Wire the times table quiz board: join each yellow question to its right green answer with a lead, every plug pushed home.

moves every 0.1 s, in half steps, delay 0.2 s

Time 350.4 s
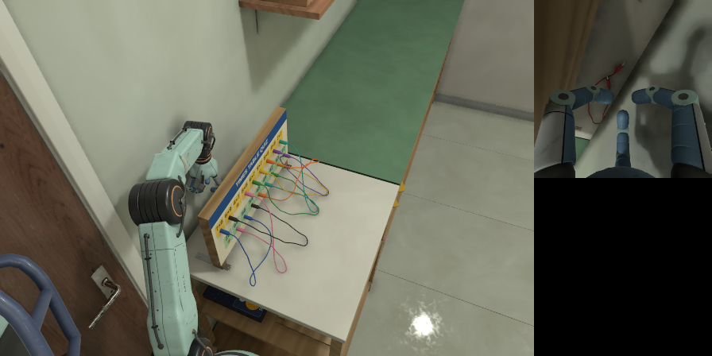C547 R430760475494600503411493545028t500478633i519511633m481511633e426672390

R498588496
R498574496
R498554496
R499534498
R500516500
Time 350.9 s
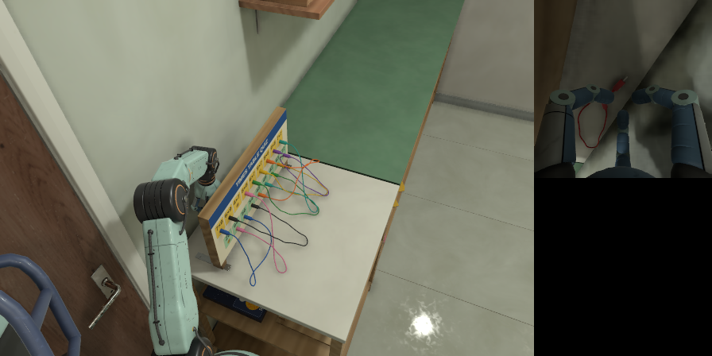C547 R429783474494600503411493546028t500478633i519511633m481511633e426679396

hold
R500500500
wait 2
R503508505
R503518510500502500500
R505530515500504500500
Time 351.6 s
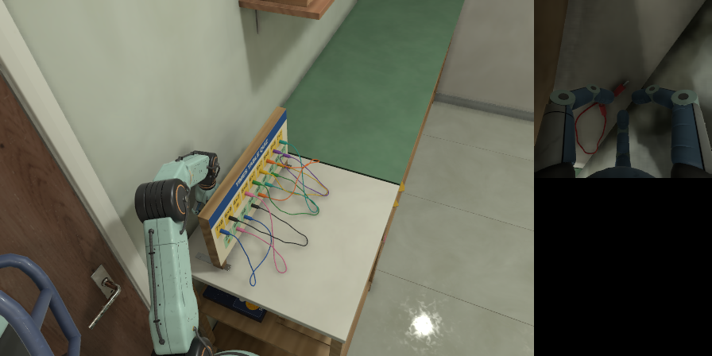C547 R429786474494600503411493546028t500478633i519511633m481511633e426680398

R505536520
R503538516500502500500
R502536508
R500528500
R499518498
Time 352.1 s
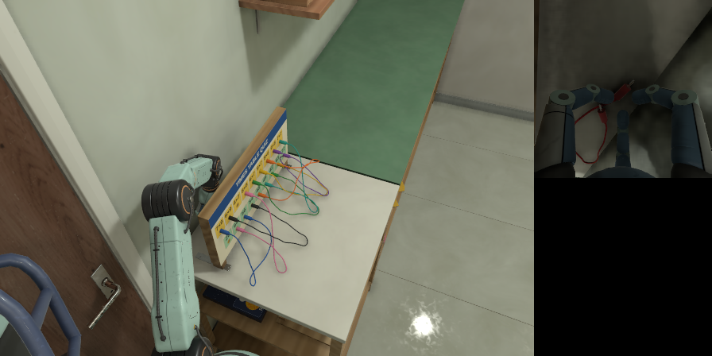C547 R430795478494600503412493548028t500478633i519511633m481511633e427687403

R499512498
R500508500500502500500
Ri501500500
R500502500
hold
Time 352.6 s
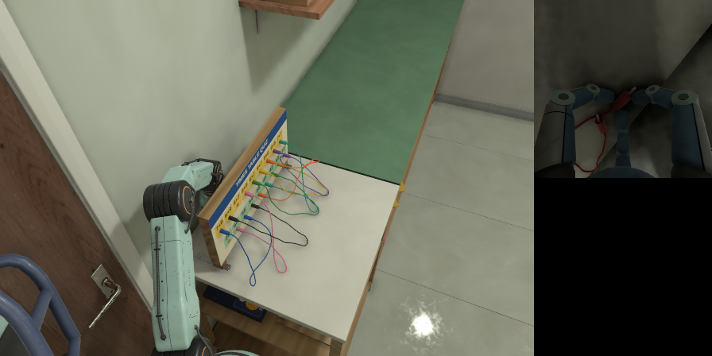C547 R430799478494600503413493548028t500478633i518511632m481511633e427689404

hold
Ri501499501
R499500498
R498500496
R496502497
R496502497
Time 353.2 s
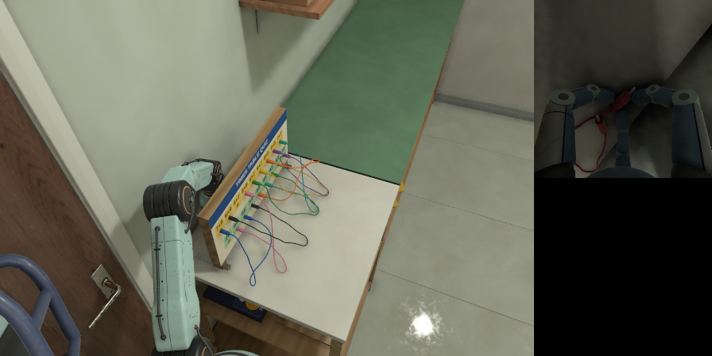C547 R430799478494600503413493548028t500478633i519511633m481511633e426689404

R497504499i499500500
R500506500
hold
hold
Rt500503502i495498500m505497500
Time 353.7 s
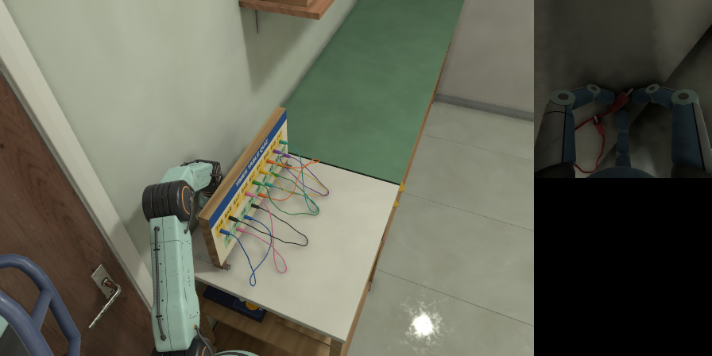C547 R430799477494600503413493548028t500479632i519511633m481511633e426689404

R498504501t500504501
R498502501i495497500m505497500
Rt500498501i499499500m505497500
Ri500500499m505497499
Rm505497499
Rm505497500
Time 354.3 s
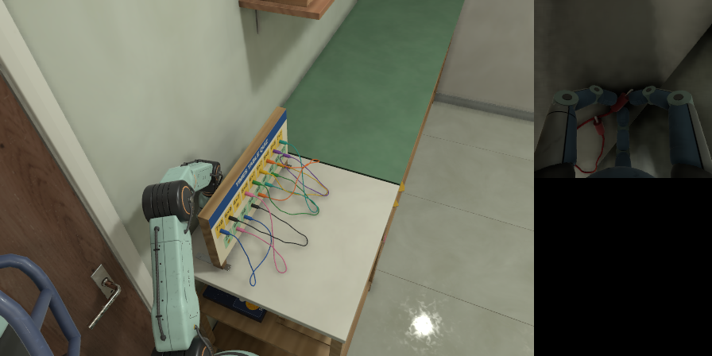C547 R430799477494600503413494548019t500482632i515509633m486508633e426689404

Rt500501500i498498499m501499499
Rt500503499i495497497m503498497
Rt500505498i492496496m505497495
Rt500505498i493496496
Rt500505498m506496496
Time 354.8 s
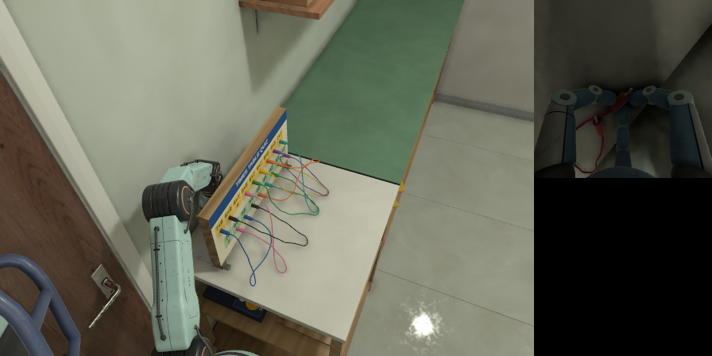C547 R430799477494600503413493548016t500481632i515509632m490506632e426689404

Rt500505498i495496497
R500502500
hold
hold
hold
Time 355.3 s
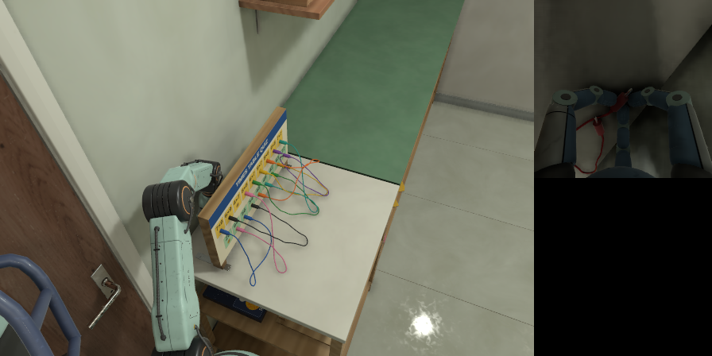C547 R430799477494600503413493548013t500482631i513508632m491506632e426689404

hold
R500494500
R500488500i495495497m504495497
R500482500
R501480502
R501476502
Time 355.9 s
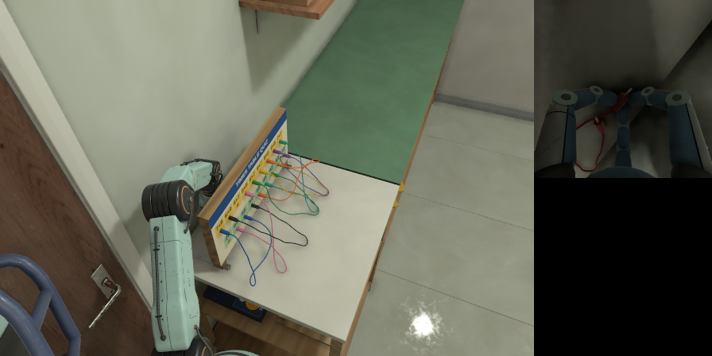C547 R430798477494600503413493548013t500482632i513508632m491505632e426688404

R500474500
R500468500
R500460500
R500444500
R502432499
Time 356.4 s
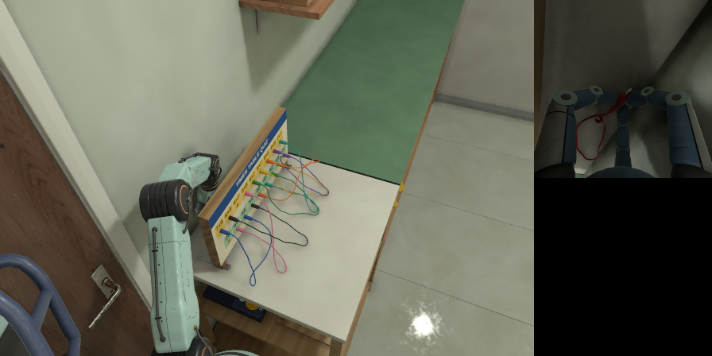C547 R430790477494600503413493548013t500482632i513508632m491505632e426685401

R502422499
R500416500
R500414500
R500414500
R502412499t500506497i496495497m503495497
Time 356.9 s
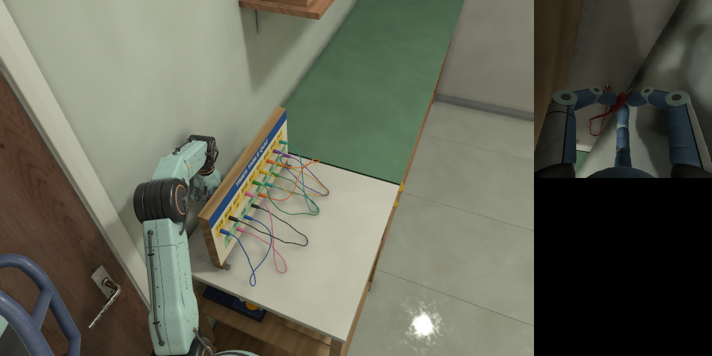C547 R430770477494600503413493548013t500482632i513508632m491505632e426678395

R502412499
R501414502
R500412500
R500414500
R502414499
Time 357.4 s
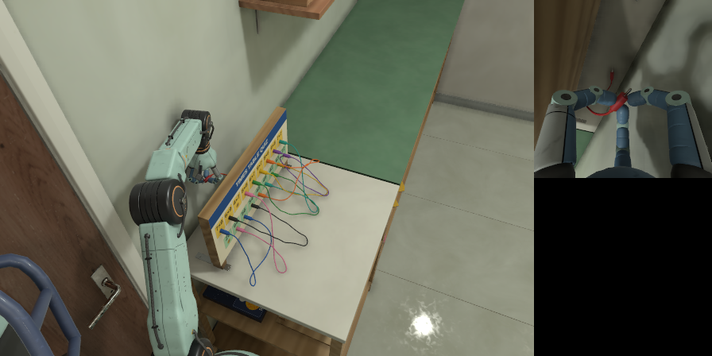C547 R430746477494600503413493548013t500482632i513507632m491505632e427672390

R502416499500500500500
R501414497
R498414492503500501500
R498416486505500502500
R496416478510500502500
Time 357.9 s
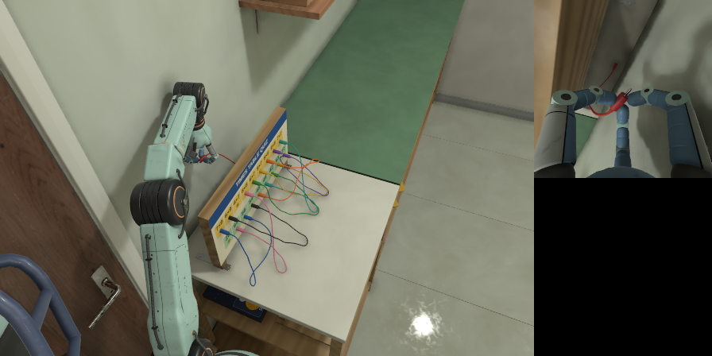C547 R430722477494600504413493548013t500482632i513507632m491505632e428671389

R494418470512500501500
R492420461514500502500
R492422460517500503500
R491424458517500503500t500506496i497495497m503495497
R491424458516500501500
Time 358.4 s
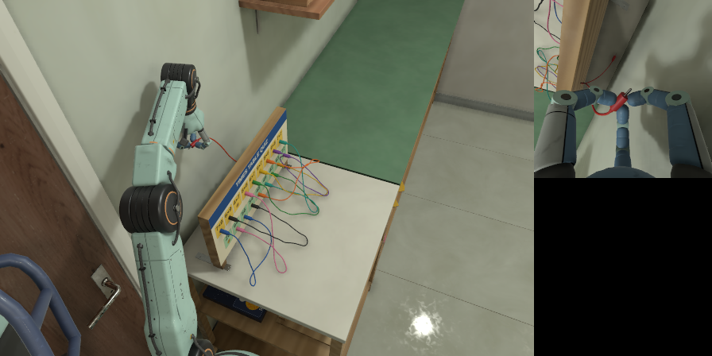C547 R429700469492599515413486547013t500482632i513507632m491505632e428663379

R491426458516500501500
R491424458517500503500
R492422455517500503500
R492422455516500501500
R490426456514500502500
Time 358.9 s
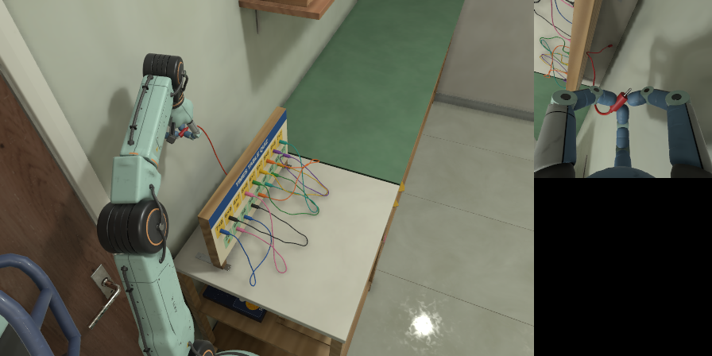C547 R426679458490595531413477544013t500482632i514507632m491505632e425654361

R487428455512500503500
R482436449511500504500
R476446441
R468458433499498503500
R459470429493498503500
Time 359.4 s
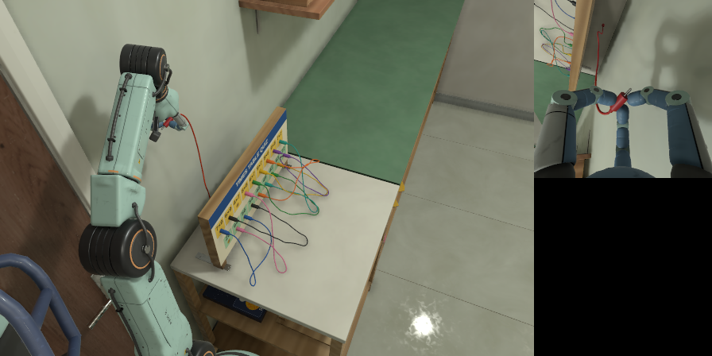C547 R423660445488590542414469541013t500482632i514507632m491505632e423649347

R456480428488498503500
R457484430486498502500
R465488441487500502500
R473490453490500503500
R483494468
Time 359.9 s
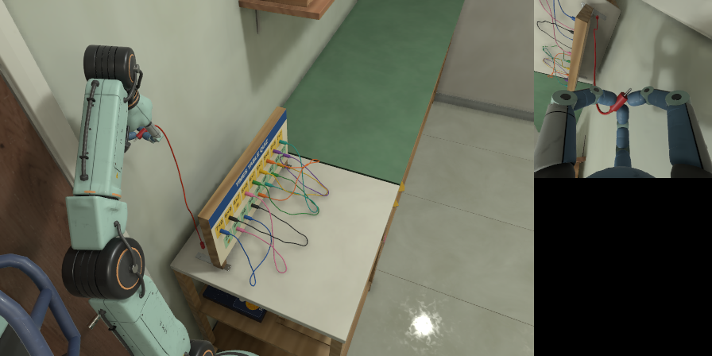C547 R412653425485593535414471542013t500482632i514507632m491505632e420648336

R489496481496498502500
R494500492
hold
hold
Ri498495498
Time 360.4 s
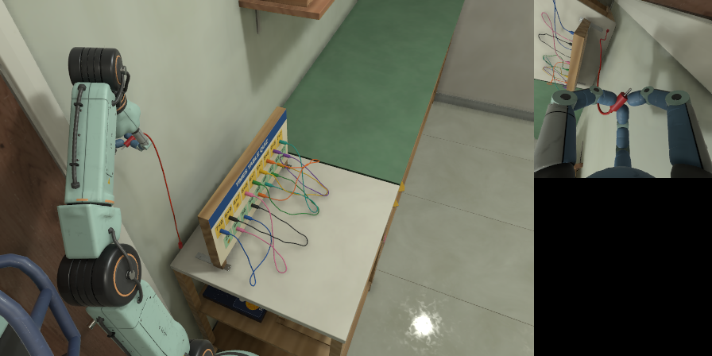C547 R408652419484594531414471543013t500482632i514507632m491505632e420648333

hold
hold
hold
hold
hold
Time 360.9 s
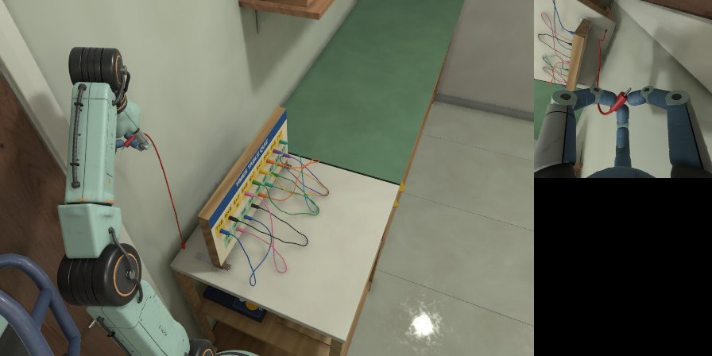C547 R408652419484594531414471543014t500482632i514507632m491505632e420648333

hold
hold
hold
hold
hold
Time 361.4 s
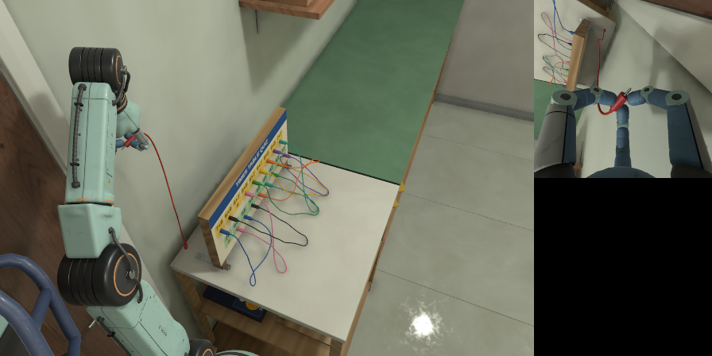C547 R408652419484594531414471543014t500482632i514507632m491505632e420648333

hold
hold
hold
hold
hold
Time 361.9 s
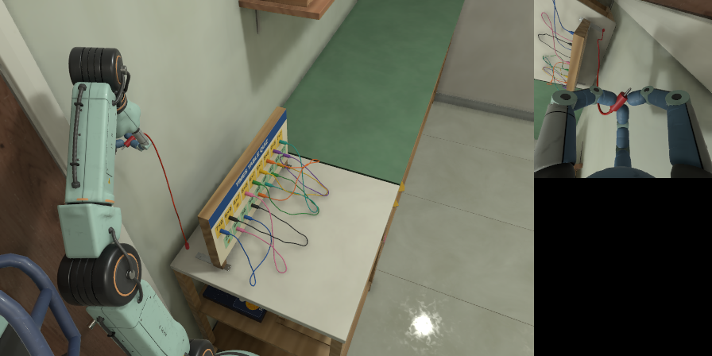C547 R408652419484594531414471543014t500482632i514507632m491505632e420648333

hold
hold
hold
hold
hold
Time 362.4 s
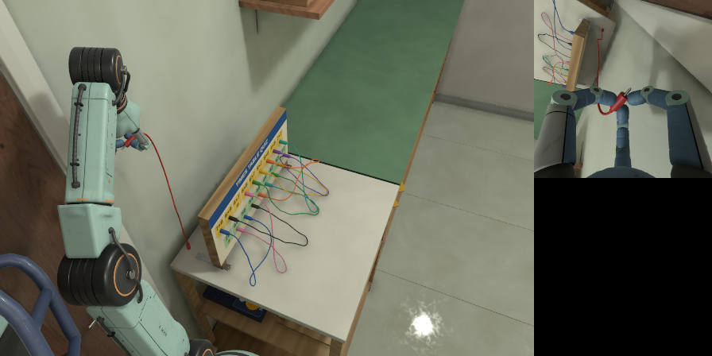C547 R408652419484594531414471543014t500482632i514507632m491505632e420648333

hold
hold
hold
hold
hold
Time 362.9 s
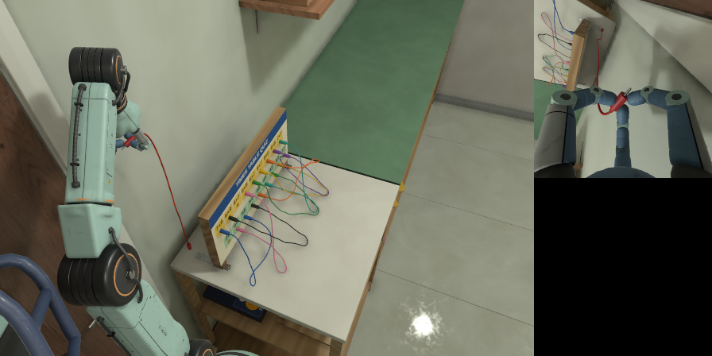C547 R408652419484594531414471543014t500482632i514507632m491505632e420648333

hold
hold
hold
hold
B499500500
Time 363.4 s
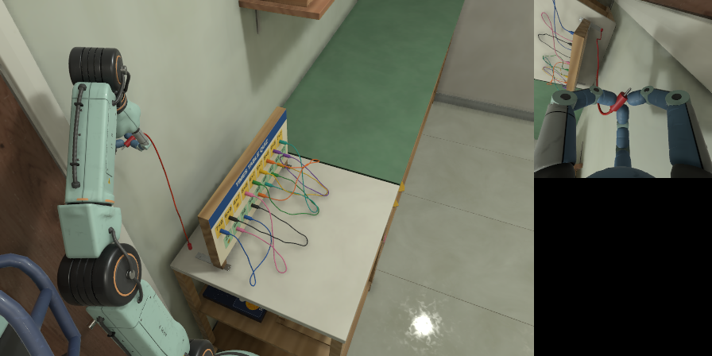C547 R408652419484594531414471543014t500482632i514507632m491505632e420648333

B494501500
B484501500
B472502500
B461503500
B453505500
B446505500
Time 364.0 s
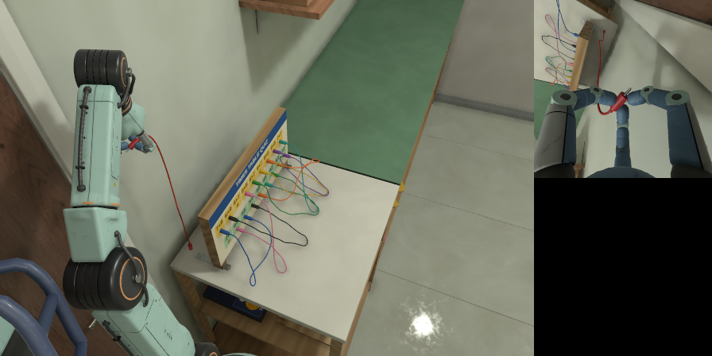C547 R413652416484594531414472543014t500482632i514507632m491505632e425648329

B441505500
B436506499
B434506499
B433506500
B436506500
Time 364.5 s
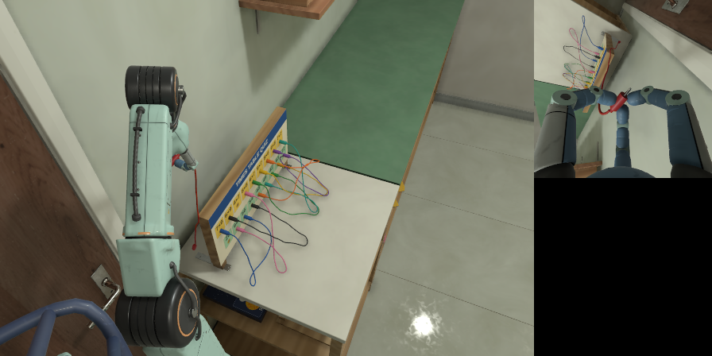C547 R439652400484594531414472543014t500482632i514507632m491505632e451648314

B440505500
B445505500
B452504500
R498500501 B461504500
B471503500
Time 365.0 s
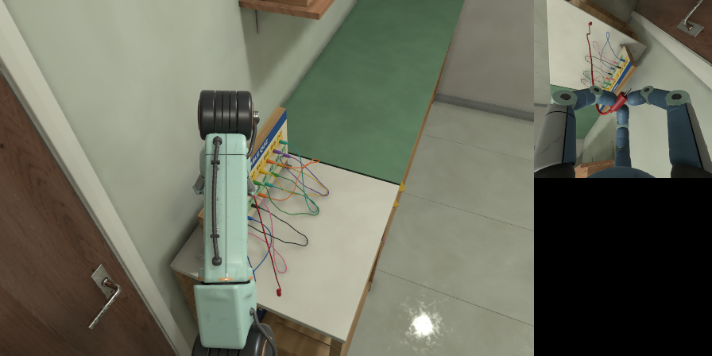C547 R469652382484594531414471543014t500482632i514507632m491505632e480648296

B482502500
B492500500
hold
hold
hold
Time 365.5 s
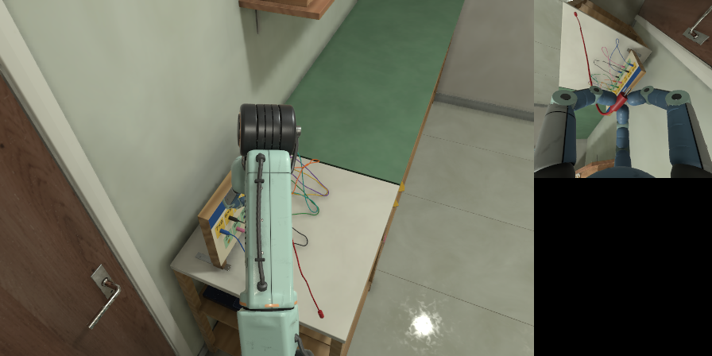C547 R481652374484594531414471543014t500482632i514507632m491505632e492648288

hold
hold
hold
hold
hold
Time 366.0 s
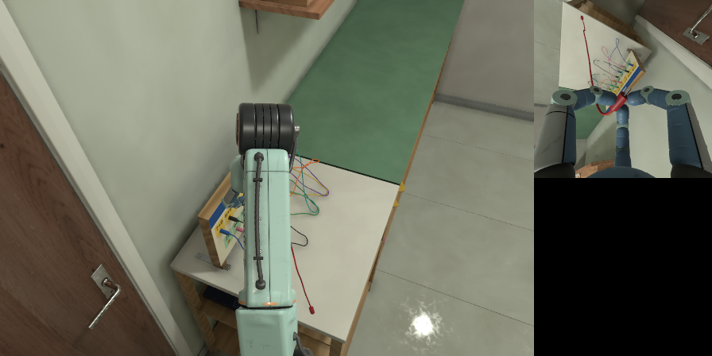C547 R481652375484594531414471543014t500482632i514507632m491505632e492648289

hold
R511510508497502499500
R523524516495504498500
R536536525491504495500i497496498
R546544531488506494500
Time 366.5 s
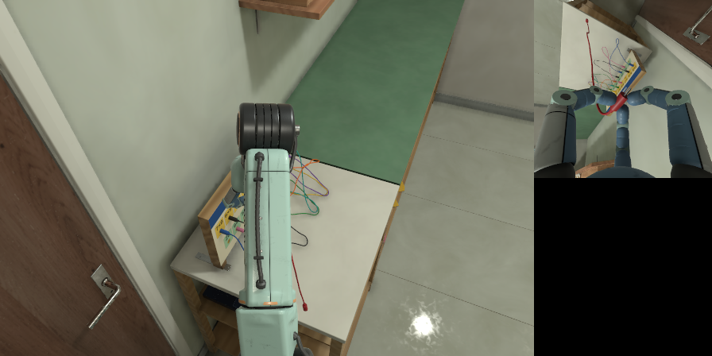C547 R481653375484594530415472544014t500482632i514507632m491505632e492648289

R552554535488508494500
R552560535488510494500
R551566531489512496500
R547570528491512495500
R540576523494512496500
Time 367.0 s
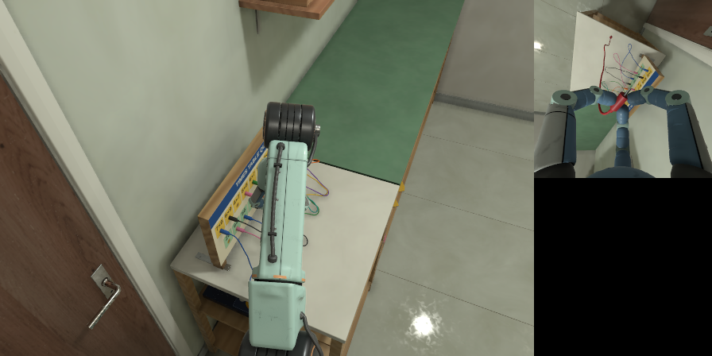C547 R494666384490597521417480551014t500482632i514507633m491505632e493648296

R534580519495514498500
R533582517496514500500
R533580517496514500500
R536578520496514500500
R538578524497514499500
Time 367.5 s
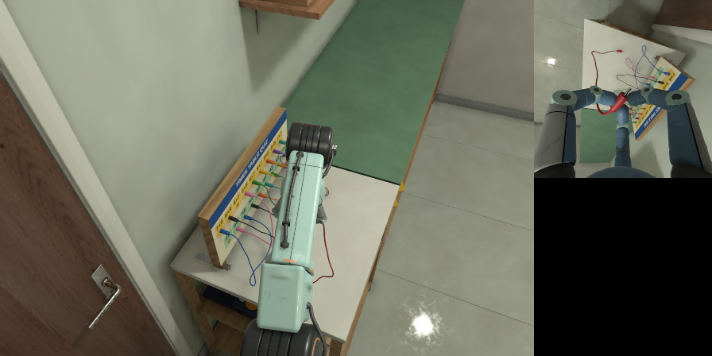C547 R505687390494599516423485562014t500482632i514507633m491505632e494649298

R542576526497514499500
R544570527497514499500
R549570532496516500500
R548568535496516500500
R548568535497514499500
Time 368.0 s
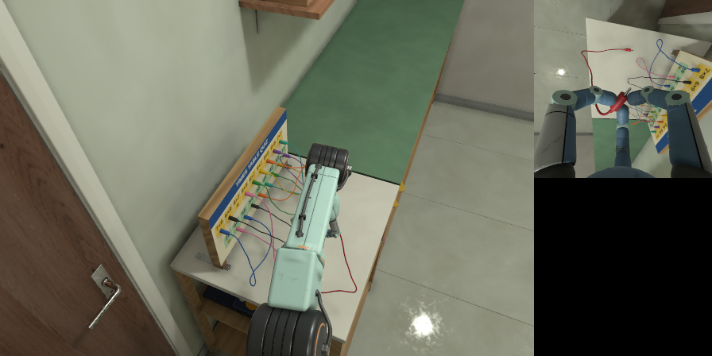C547 R516708397495599513432487573014t500482632i514507633m491505632e497650305

R549568532498514501500
R545568534498514501500
R542570537497516499500
R537570540497516499500
R533572542498516501500
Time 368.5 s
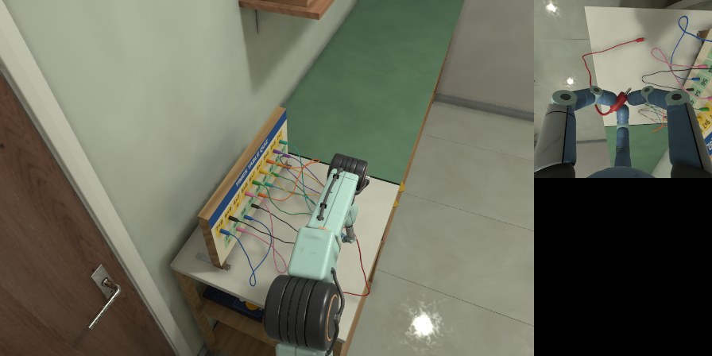C547 R529727406496599510443490582014t500482632i514507633m491505632e503654319

R526572545498516501500
R521572548499516498500
R519574549499516498500
R517572549500516500500
R515574550500516500500i496496497
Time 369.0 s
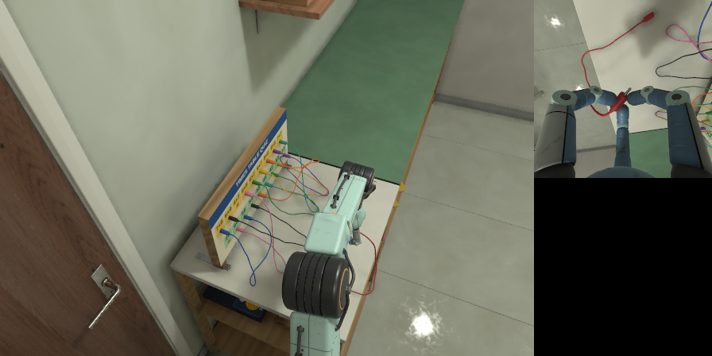C547 R537747418497600507457492590014t500482632i514507633m491505632e509663335

R511578546500514500500
R503580539500514500500
R493580532500514500500
R480582523500512500500
R469584515500510500500
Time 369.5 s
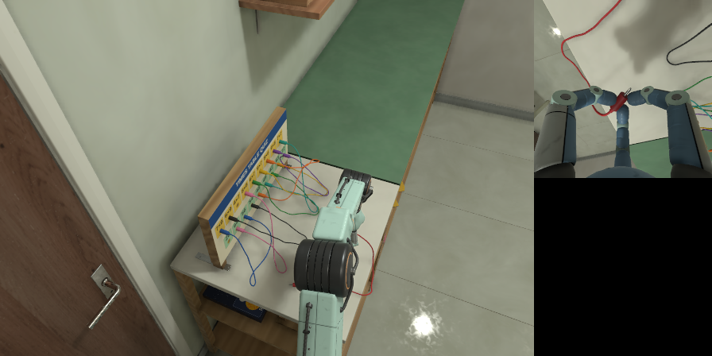C547 R540768431498600506470494595014t500482632i514507632m491505632e514676350

R465582510502510499500
R465580506503508501500
R472570502
R480554501500502500500
R487538500
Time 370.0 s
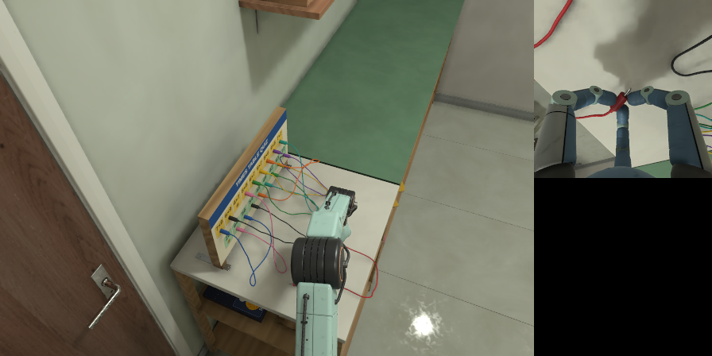C547 R533790435499600506479494598014t500482632i514507632m491505632e512686358

R494522501
R498510501
hold
R500500500
hold
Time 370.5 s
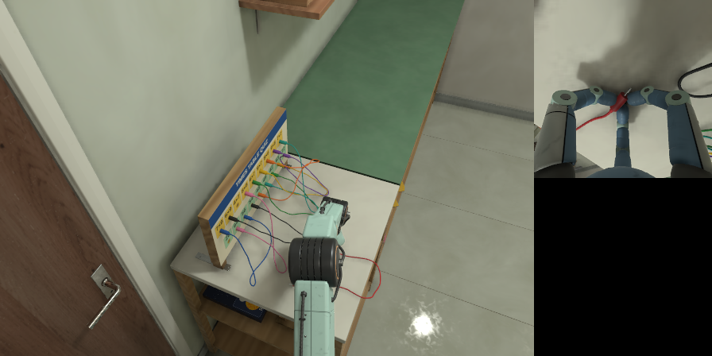C547 R530799435499600506480494598013t500482631i514507632m491505632e511690361

Rt500505497i497497498m502496498
Rt500502499i499499499m501499499
Rt500499500i501500500m499501500
Rt500497500i503501500m497501500
Rt500495500i505502500m495502500
Rt500494501i505503500m490505500
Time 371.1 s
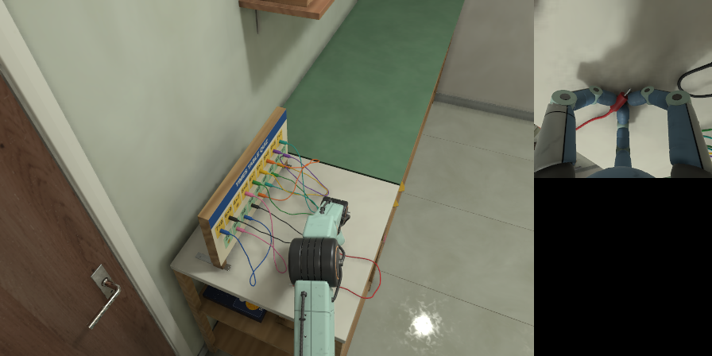C547 R530799435499600506480494598015t500481632i514508633m490506632e511690361

Rt500495501m492505500
Rm495503500
Rt500497501i500501500
R500500500
R500498500t500498502
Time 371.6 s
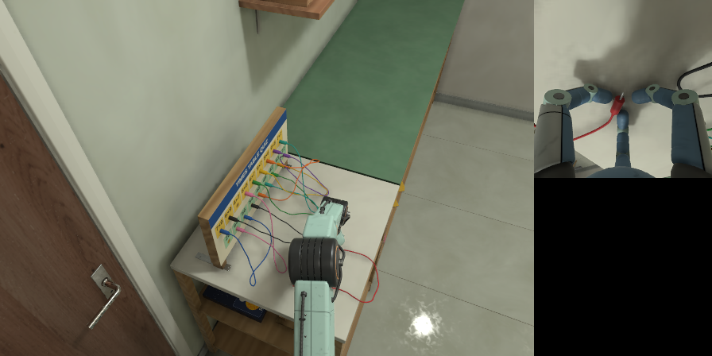C547 R530799435499600506480494598030t500475632i519511633m481511632e511690361

R500492500t500499502
R500486500t500500501
R500480500t500504500
R500476500t500505499
R500472500
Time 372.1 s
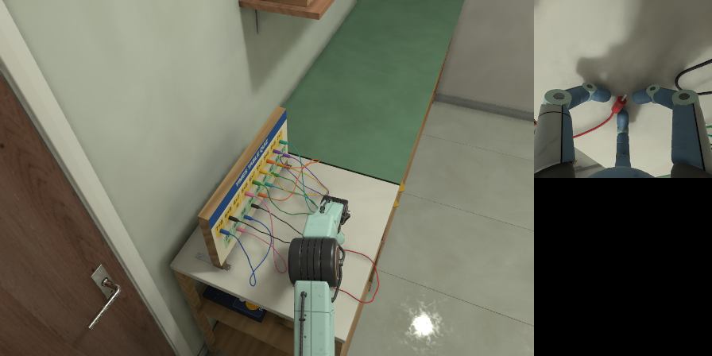C547 R530797435499600506480494598032t500473634i519511633m481511632e511689360

R500472500
R500484500
hold
hold
hold
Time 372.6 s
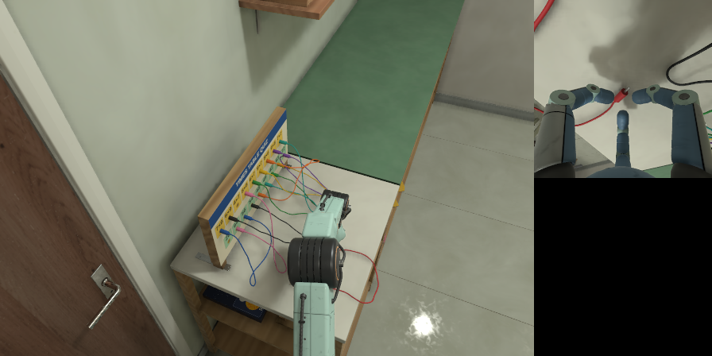C547 R530791435499600506480494598028t500478633i519511633m481511632e511686358

R500488500
R500476500
R500464500
R500460500
R500466500
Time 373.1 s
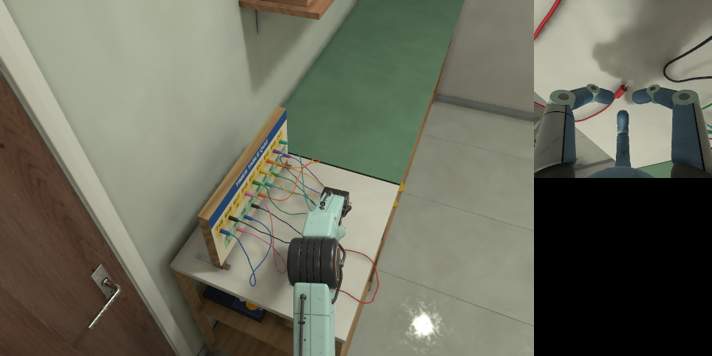C547 R530788435499600506480494598028t500478633i519511633m481511632e511685358

R500478500
R500490500
hold
R500500500
hold
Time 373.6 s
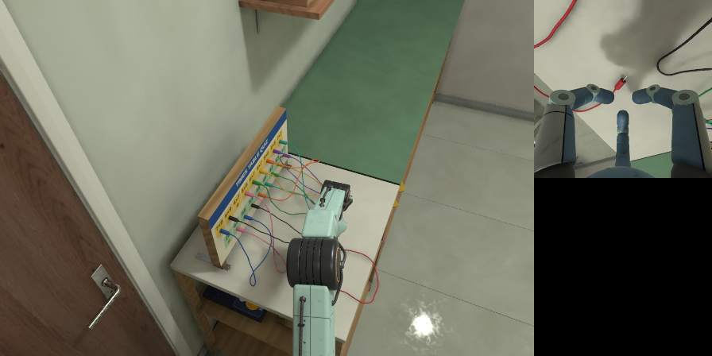C547 R530781435499600506480494598028t500478633i519511633m481511632e510682355

hold
Rt500493506i506503506m494504506
Rt500477514i522512515m478513515
Rt500456515i537521515m463521515
Rt500453507i543525507m457525507
Rt500467500i528517500m472516500
Rt500482497i517510497m483510497
hold
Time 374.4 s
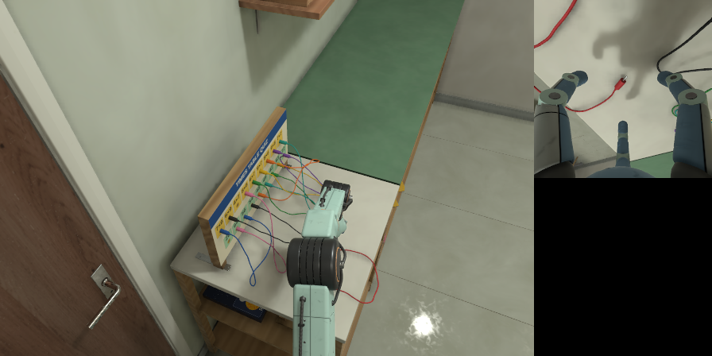C547 R530781435499600506480494598124t500430649i561535649m439535649e510682355

hold
hold
hold
R498500496499506503500t500506500i495497500m506497500
R497498493495512504500t500513500i489494500m511494500
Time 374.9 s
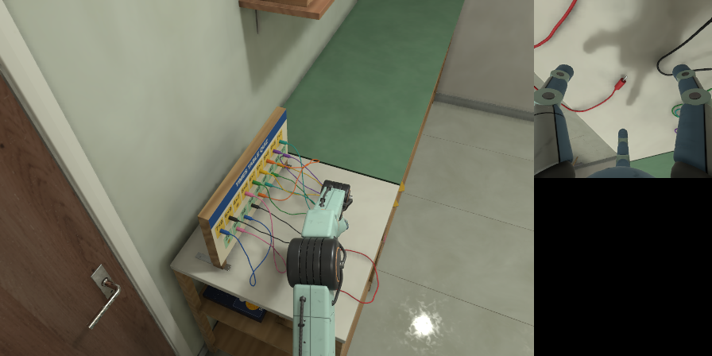C547 R530781435499600506480494598142t500418646i571541647m429541646e510682355

R496498491491520509500t500512500i490494500m510494500
R495498489487524511500t500509500i491495500m510494500
R495500485488528512500t500506500i491494500m510494500
R492498484486530513500t500504500i491494500m510494500
R494498483486530513500t500505500i491495500m510494500
